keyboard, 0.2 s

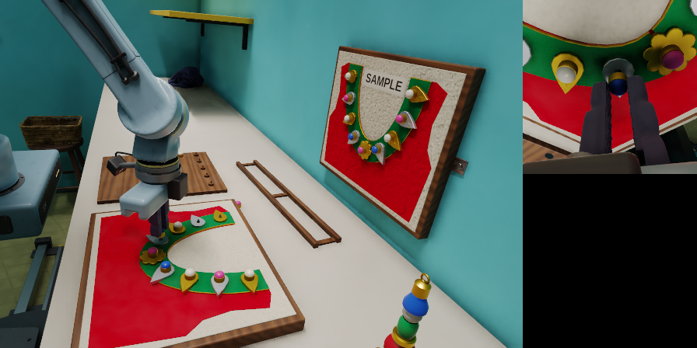R -142 322 483, 1 100 0, -23 1 -97, 13. Base. Camera 385, 3 41 91, 100 -8 0

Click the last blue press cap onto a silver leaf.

> f7 x13
